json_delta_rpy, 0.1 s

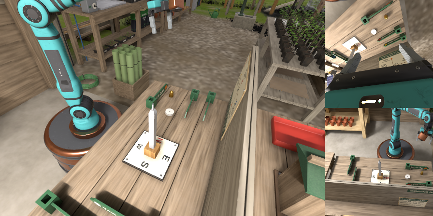R 444 380 457, 27 0 -96, 0 100 0, 110. Camera 1012 -281 712, -46 57 -68, 75 66 5

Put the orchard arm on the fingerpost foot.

{"arm": {"position": {"x": -0.2, "y": -13.9, "z": -2.4}, "rotation": {"roll": -0.2, "pitch": -3.9, "yaw": -0.1}}}
